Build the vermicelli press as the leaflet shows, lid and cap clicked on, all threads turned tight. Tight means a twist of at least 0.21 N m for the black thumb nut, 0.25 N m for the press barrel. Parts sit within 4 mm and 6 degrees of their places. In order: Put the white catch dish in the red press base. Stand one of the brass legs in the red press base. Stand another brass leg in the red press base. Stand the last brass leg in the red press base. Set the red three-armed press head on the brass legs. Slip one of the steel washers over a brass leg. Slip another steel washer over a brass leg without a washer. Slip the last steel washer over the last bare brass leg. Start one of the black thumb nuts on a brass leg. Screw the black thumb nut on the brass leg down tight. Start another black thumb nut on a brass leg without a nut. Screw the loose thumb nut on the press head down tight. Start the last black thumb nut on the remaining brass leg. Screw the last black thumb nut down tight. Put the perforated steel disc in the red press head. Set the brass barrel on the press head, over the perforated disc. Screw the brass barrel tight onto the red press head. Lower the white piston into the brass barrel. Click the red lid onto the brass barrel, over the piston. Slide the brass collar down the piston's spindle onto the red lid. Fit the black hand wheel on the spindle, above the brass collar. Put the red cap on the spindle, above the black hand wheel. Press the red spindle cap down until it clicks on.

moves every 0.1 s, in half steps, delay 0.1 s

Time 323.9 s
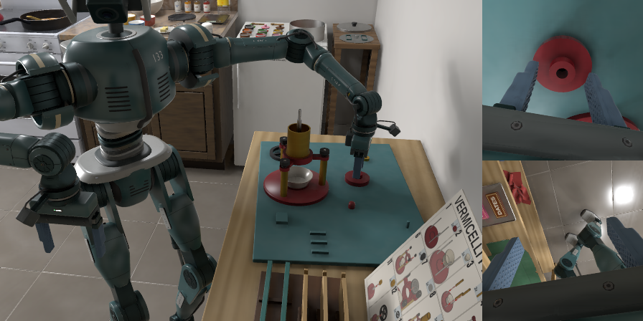C530 R417651424499600499401499513096e343590437 L584679539501600499465500406054e542600598

L500514500
hold
L500500500
L500500500500500500460
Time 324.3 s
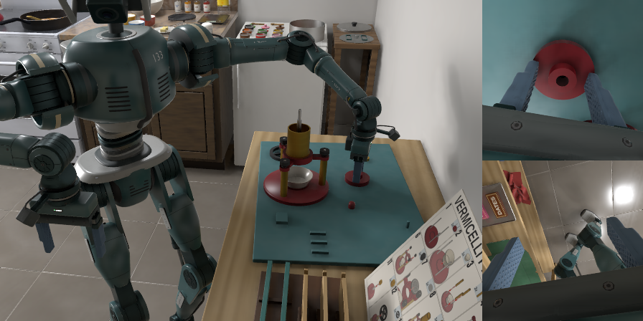C530 R417651424499600499401499513096e343590437 L584681539501600499465500406054e542601597

L500500500500500500460
L500500500500500500460
L500500500500500500460
hold
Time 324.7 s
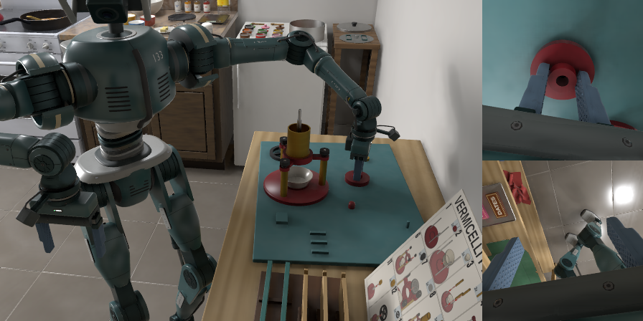C530 R417651424499600499401499513096e343590437 L584681539501600499465500406028e542601597

hold
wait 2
L498470501
L497440499
L492414498
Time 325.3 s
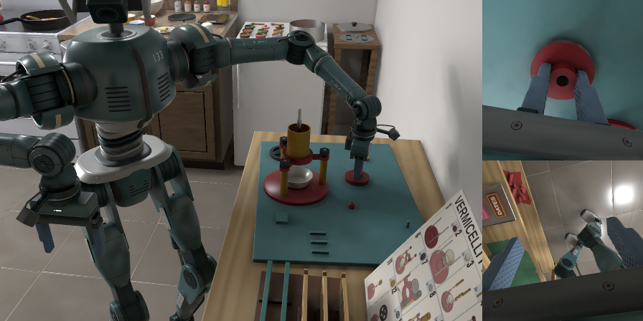C530 R417651424499600499401499513096e343590437 L584679539501600499465500406028e542600598

L486402496
L477400494
L469402494e492476518
L462404493e492474515
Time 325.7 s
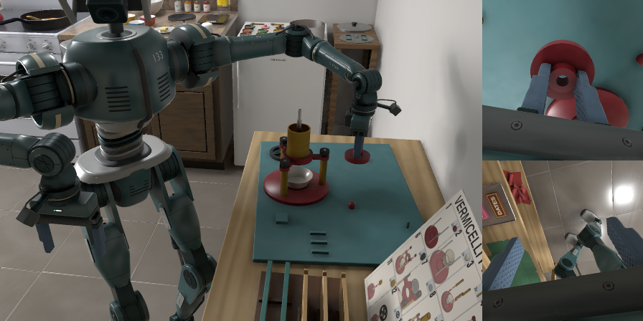C530 R417651424499600499401499513096e343590437 L581659538501600499465500406027e540597602

L455408492
L447412490
L442414488
L437418488
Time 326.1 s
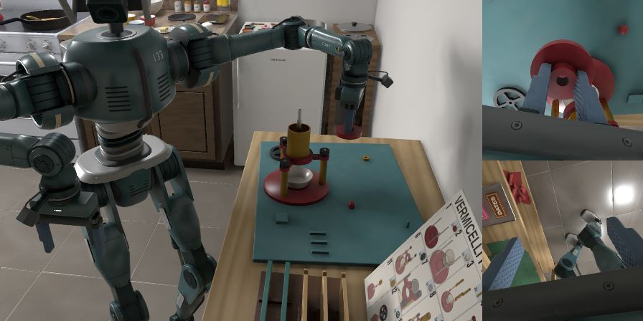C530 R417651424499600499401499513096e343590437 L571639537501600499465500406027e539592605

L434422487
L430422487
L427426487
L424434486
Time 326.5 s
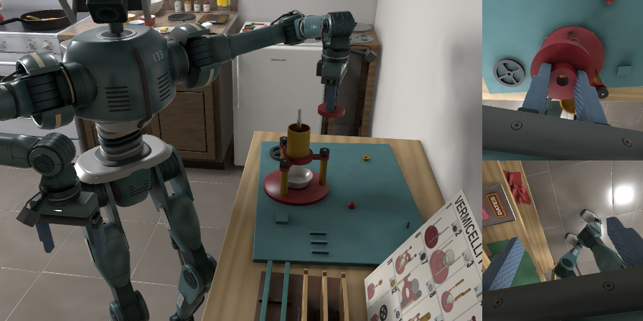C530 R417651424499600499401499513096e343590437 L557621534501600499465500406027e539588605

L424446486
L437474488e499478489
L451502490
L472526494
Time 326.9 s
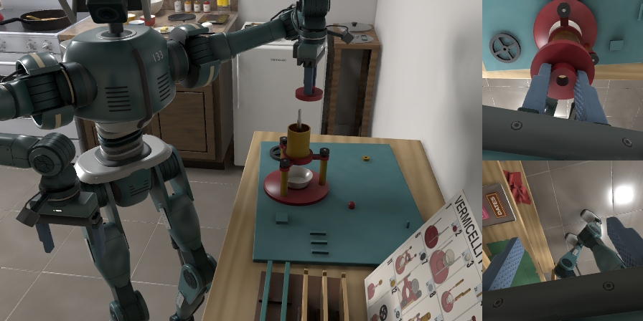C530 R417651424499600499401499513096e343590437 L541610532501600499465500406027e539584602

L490538498
L497528499
hold
hold
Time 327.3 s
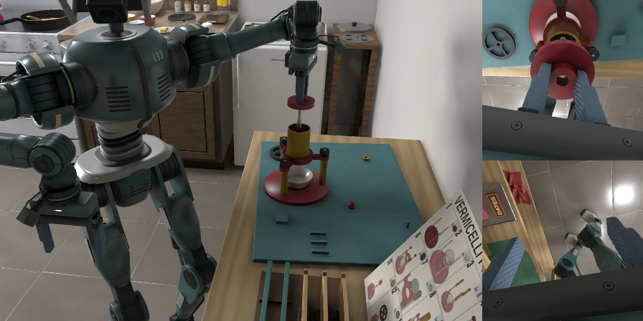C530 R417651424499600499401499513096e343590437 L538616531501600499465500406027e539585603

hold
hold
L500522500
L500544500
L500550500
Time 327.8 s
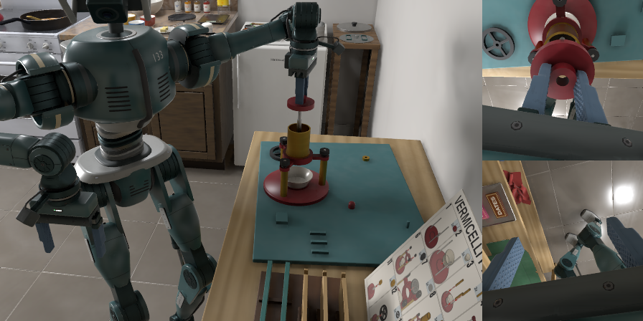C530 R417651424499600499401499513096e343590437 L537618531501600499465500406027e539586603

L500544500
L498534501
L498526501
L500514500
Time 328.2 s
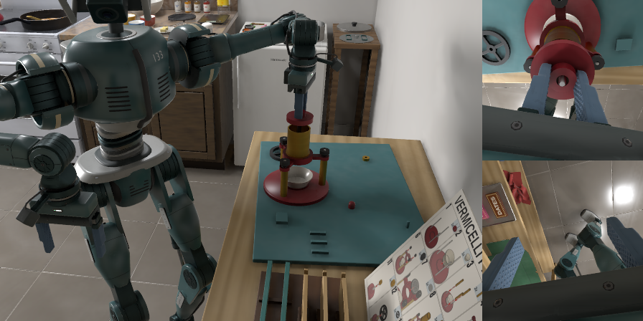C530 R417651424499600499401499513096e343590437 L537628531501600499465500406027e539589605

hold
hold
L500508500
L500518500
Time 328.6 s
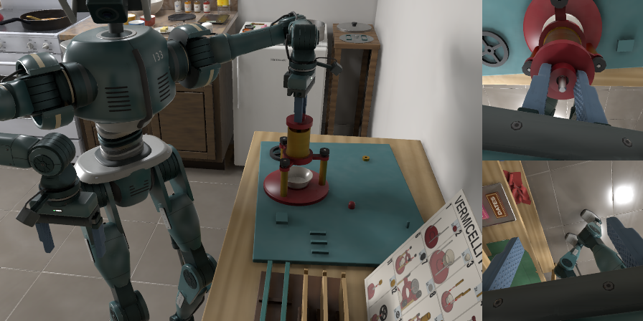C530 R417651424499600499401499513096e343590437 L537630531501600499465500406027e539590605

L500522500
L500518500
hold
L500502500
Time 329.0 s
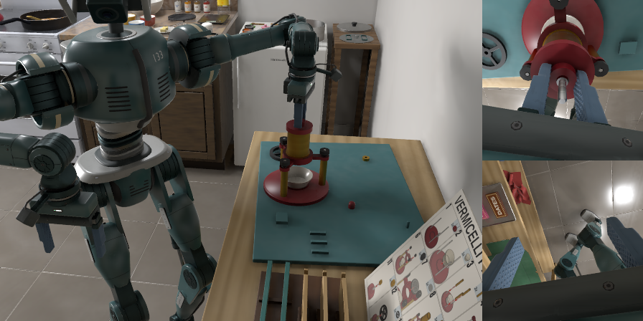C530 R417651424499600499401499513096e343590437 L538634531501600499465500406027e539591606

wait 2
L500506500
L500512500
L500514500
L500520500500500500500
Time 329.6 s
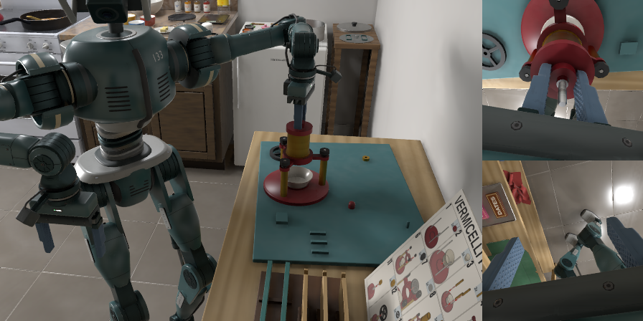C530 R417651424499600499401499513096e343590437 L538635531501600499465499406027e539591606

L500526500
L500530500
hold
L500530500
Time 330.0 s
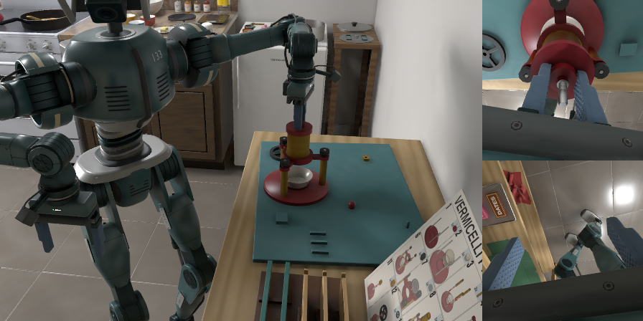C530 R416651425499600499401500513096e343590437 L538635531502600499465499406027e539591606

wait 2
L500522500
L500512500
L500504500
L500496500
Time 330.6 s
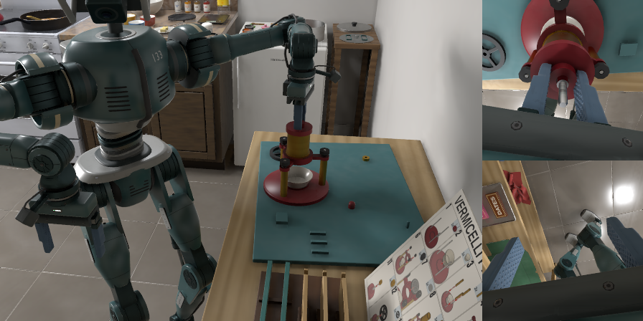C530 R417651424499600499401499513096e343590437 L538635531502600499465499406027e539592606

hold
hold
hold
hold
L499496498500502500513
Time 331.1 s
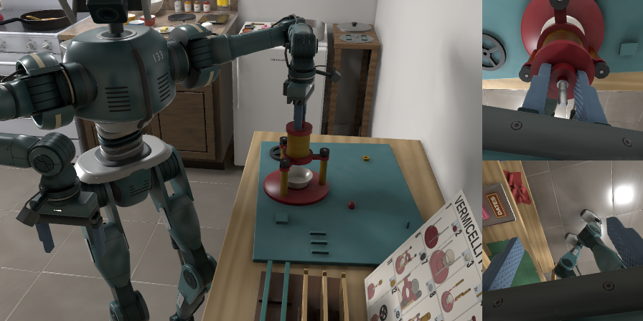C530 R417651424499600499401499513096e343590437 L538635531501600499465500406027e539592606

hold
L500496500
hold
hold
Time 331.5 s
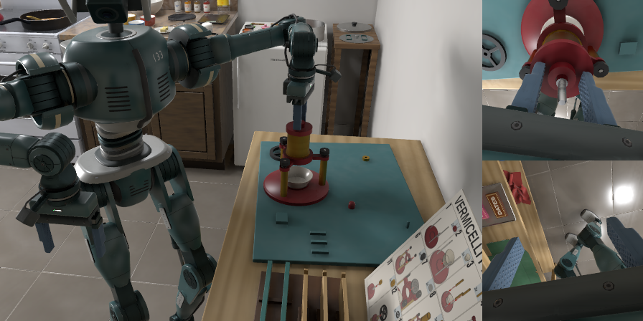C530 R417651424499600499401499513096e343590437 L538634531501600499464500407040e539591606

hold
L500472500
L500440500e500476491
L500424500
L505426502500498500500
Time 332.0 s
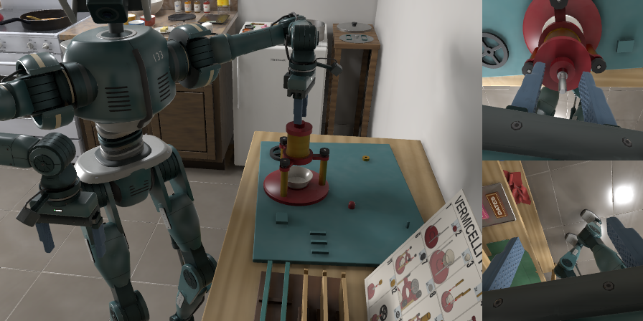C530 R417651424499600499401499513096e343590437 L538628531501600499464499407040e539589605

L524454515501494502500
L545488528501492502500
L563522541500488500500
L574546549500486500500
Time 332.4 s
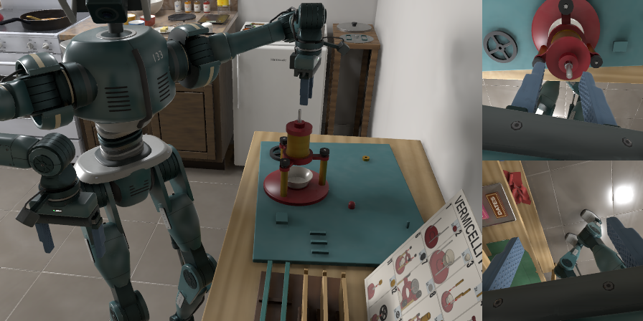C530 R417651424499600499401499513096e343590437 L543618534501600499468499405040e538587606

L580558553500486500500
L579562551500486500500
L576564550500486500500
L576566550502486499500
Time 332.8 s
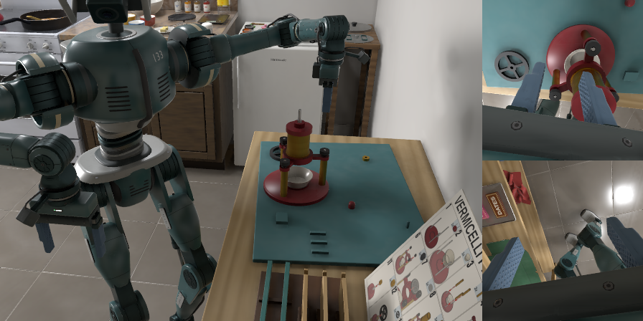C530 R417651424499600499401499513096e343590437 L559629545500600499478499402040e535594614

L575566548501484497500
L574566549499484498500
L574568549500486500500
L572568546500486500500
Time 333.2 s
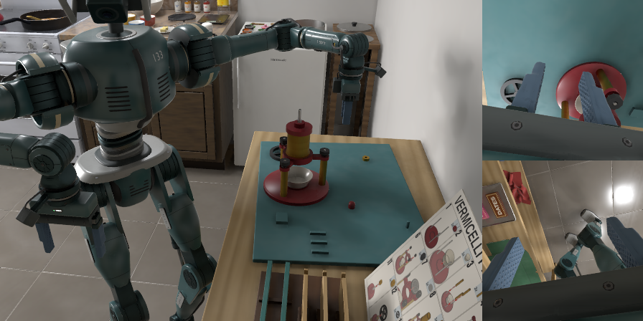C530 R417651424499600499401499513096e343590437 L576644555500600499489499401040e533598618

L571572544499486498500
L568576543499486498500
L557584535502486499500
L544588527502488499500e516502471
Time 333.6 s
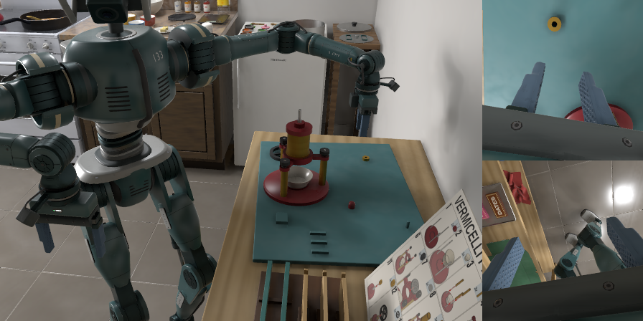C530 R417651424499600499401499513096e343590437 L592660566500600499500499400040e535599615

Re501496502 L524578515499492498500e512502476
L509558504
L502530499
L499510498
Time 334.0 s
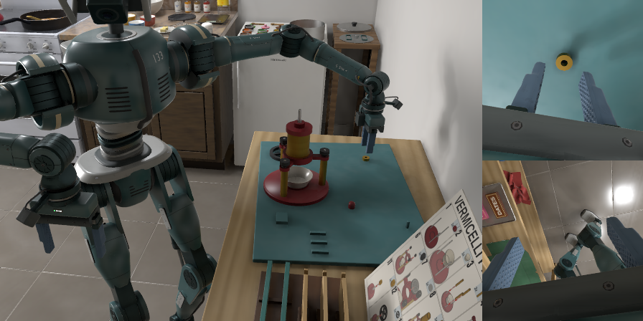C530 R417651424499600499401499513096e343590437 L598676570500600499506499400040e537600610

hold
hold
hold
hold
hold
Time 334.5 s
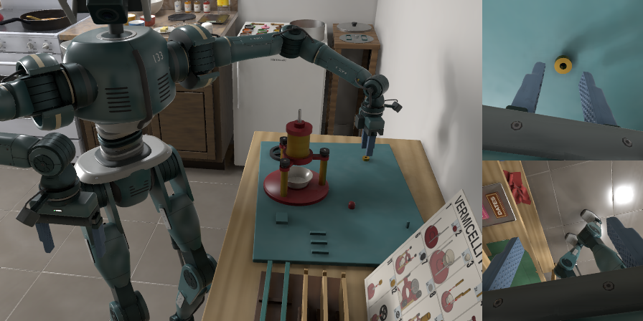C530 R417651424499600499401499513096e343590437 L598677569501600499506499400040e537600610

L502518499
L502534499
L502536499
L502526499
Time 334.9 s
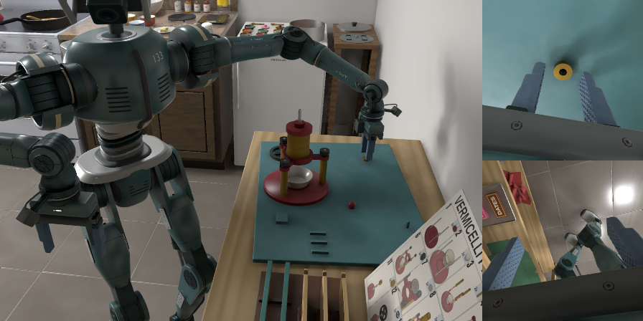C530 R417651424499600499401499513096e343590437 L598682569501600499506499400040e538601608

L500514500
hold
L500500500
L500500500500500500460
hold
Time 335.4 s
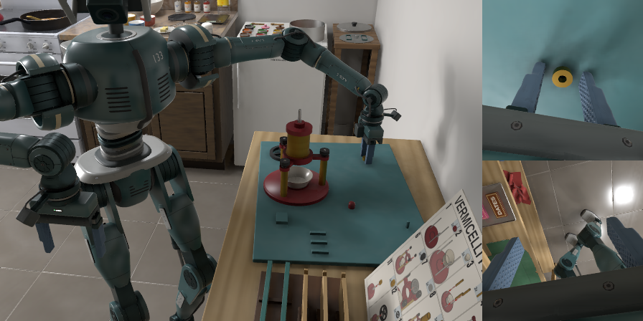C530 R417651424499600499401499513096e343590437 L598685569501600499506499400040e539601607

hold
hold
hold
hold
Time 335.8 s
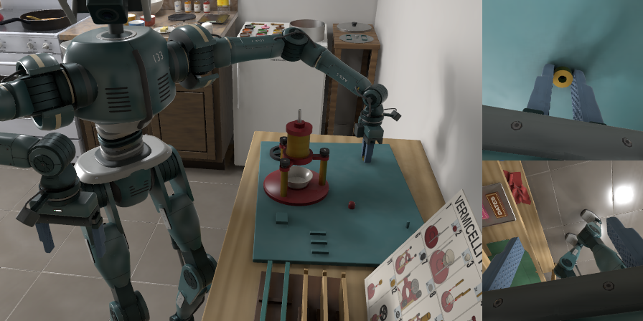C530 R417651424499600499401499513096e343590437 L598685569501600499506499400020e539601607

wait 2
L494470497
L485442490
L469424480
L455418472
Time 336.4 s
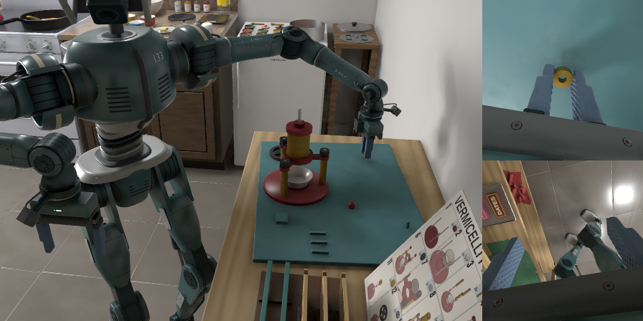C530 R417651424499600499401499513096e343590437 L597678568501600499506499400020e537600610

L445418466
L440422459
L437426459
L434428458
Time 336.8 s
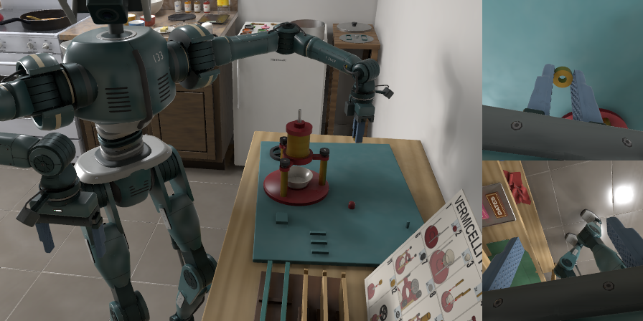C530 R417651424499600499401499513096e343590437 L585661561501600499506499400020e534599617

L434428456
L434430456
L431430455
L431432455
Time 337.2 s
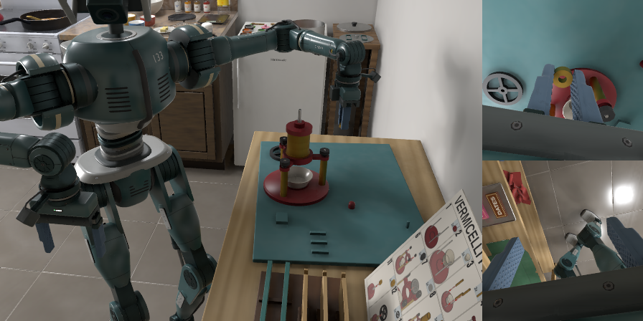C530 R417651424499600499401499513096e343590437 L571645552501600499506499400020e533598618

L431432455
L432434457e513474473
L431434455e514468467
L430434453e514462463
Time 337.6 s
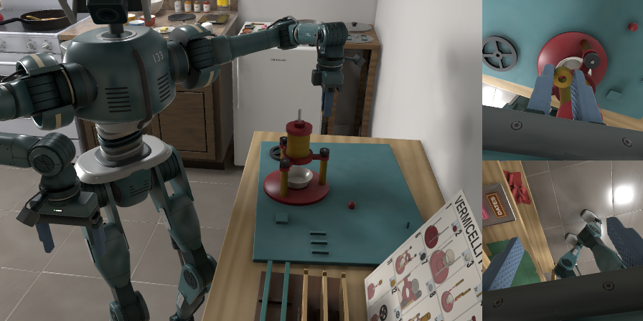C530 R417651424499600499401499513096e343590437 L556630543501600499506499400020e535594613

L434440456
L437446459
L454474470
L476502485
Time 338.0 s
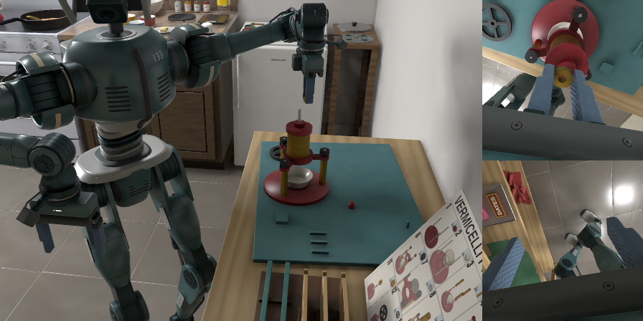C530 R417651424499600499401499513096e343589437 L541617533501600499506499400020e538586605

L491510496
hold
hold
hold
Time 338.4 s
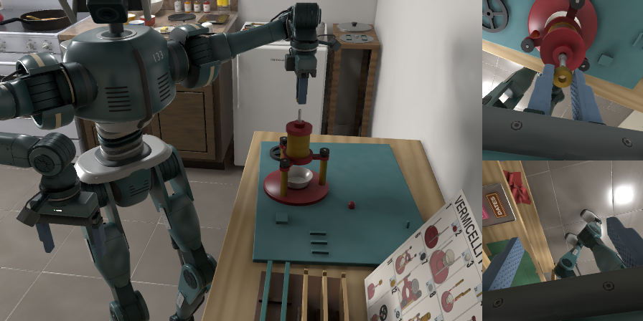C530 R417651424499600499401499513096e343589437 L537617531500600499506499400020e539586604

hold
L499516498
L499532498
L500532500
L500526500
